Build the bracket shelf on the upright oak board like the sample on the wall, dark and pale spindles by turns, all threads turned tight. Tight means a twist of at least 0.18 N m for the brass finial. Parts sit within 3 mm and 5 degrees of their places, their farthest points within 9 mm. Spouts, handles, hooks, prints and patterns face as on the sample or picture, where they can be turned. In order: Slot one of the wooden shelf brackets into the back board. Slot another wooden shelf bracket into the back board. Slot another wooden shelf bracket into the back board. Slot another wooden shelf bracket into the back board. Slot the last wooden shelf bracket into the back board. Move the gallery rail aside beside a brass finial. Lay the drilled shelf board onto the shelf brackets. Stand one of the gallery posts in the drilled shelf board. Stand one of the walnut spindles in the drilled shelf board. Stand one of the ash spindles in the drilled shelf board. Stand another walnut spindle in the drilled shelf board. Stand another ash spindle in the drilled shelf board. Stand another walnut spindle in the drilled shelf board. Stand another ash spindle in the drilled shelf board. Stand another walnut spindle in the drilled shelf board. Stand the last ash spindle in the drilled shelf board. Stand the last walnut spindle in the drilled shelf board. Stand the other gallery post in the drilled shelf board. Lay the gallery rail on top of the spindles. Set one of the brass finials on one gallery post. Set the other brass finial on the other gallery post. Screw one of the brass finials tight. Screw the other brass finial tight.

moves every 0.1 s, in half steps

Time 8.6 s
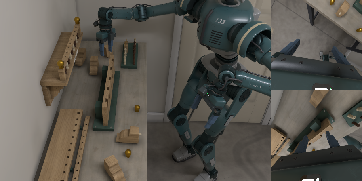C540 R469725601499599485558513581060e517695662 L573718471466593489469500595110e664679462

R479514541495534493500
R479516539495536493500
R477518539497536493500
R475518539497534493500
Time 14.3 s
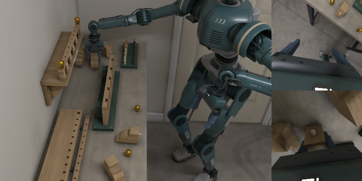C540 R448767640501596474600500503044e521702662 L573718471466593489469500595110e664679462

R500500500500500500490
R500500500500500500490
R500500500500500500490
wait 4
R500482500
R500464500
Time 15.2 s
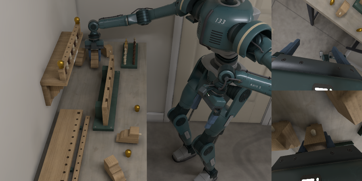C540 R448765640501597474600500503044e521702663 L573718471466593489469500595110e664679462

R501440496500498502500
R504424488499496504500
R507418485501494506500
R509426481501492508500
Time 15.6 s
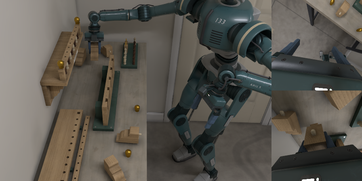C540 R449749637498597474600504507044e522699669 L573718471466593489469500595110e664679462

R509446483501492506500
R506464489501494504500
R501482494
R500494498
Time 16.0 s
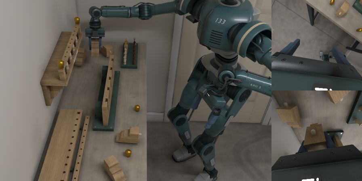C540 R450743635496597475599506510044e523697672 L573718471466593489469500595110e664679462

hold
hold
R506480491501494504500e500490510
R510460477503488509500
R516440462504482515500
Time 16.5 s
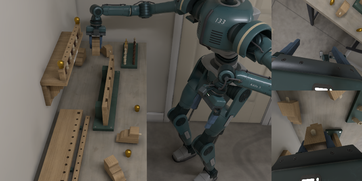C540 R451737632494597476598511516044e523696673 L573718471466593489469500595110e664679462

R522430451507478517500
R525432445509474520500
R526442443509474522500
R526452443509474522500
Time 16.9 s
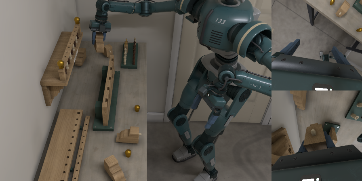C540 R457723620482596480590524535044e523694675 L573718471466593489469500595110e664679462

R526460441511472520500
R528470442513472520500
R526476441513474520500
R526480441513474520500
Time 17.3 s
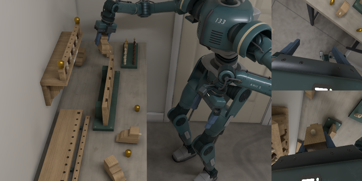C540 R462717608471594484577533555044e522694672 L573718471466593489469500595110e664679462

R526482441515474519500
R528488442515474519500
R528490442515474519500
R528494442517474519500e485498467
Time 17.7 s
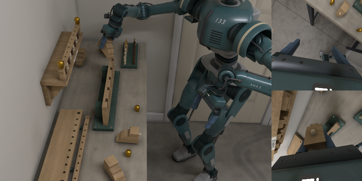C540 R468715595460591489559535573044e519695666 L573718471466593489469500595110e664679462

R526496441519474517500e483496465
R526498443519474517500
R528500442519476517500
R528502442519476517500
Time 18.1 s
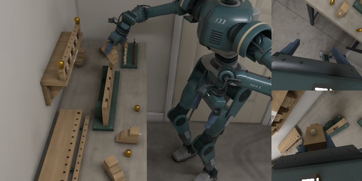C540 R474715583449586493539530587044e516694657 L573718471466593489469500595110e664679462

R528504442521476518500
R526506443521478518500
R528506442522478516500
R528508442524478516500
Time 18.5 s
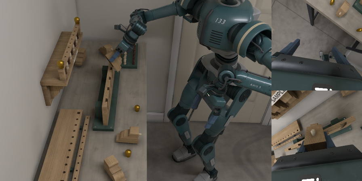C540 R480716570439580497520518596044e513695645 L573718471466593489469500595110e664679462

R526508443524478516500
R521512447522480514500e495492446
R516514452520482513500
R506520464516486511500
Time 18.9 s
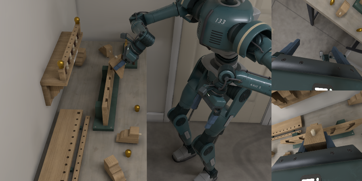C540 R484719559431572501505504600044e512694633 L573718471466593489469500595110e664679462

R496524477511492506500
R487524490
R484522497500498500500
R490514500
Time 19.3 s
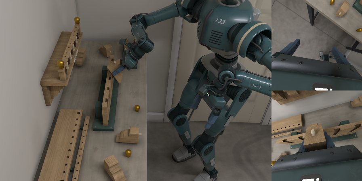C540 R482724557430571501502500600044e513695631 L573718471466593489469500595110e664679462

R496504501
hold
hold
R498498500500500510500
R496498501503500521500
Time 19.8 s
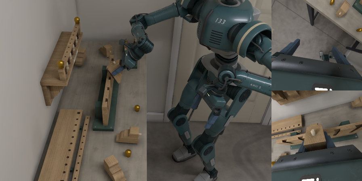C540 R481724557428569501502500600044e513696631 L573718471466593489469500595110e664679462

R496500501503502529500
R494500501501502533500
R496502499500500535500
R496502499502500535500e501502494
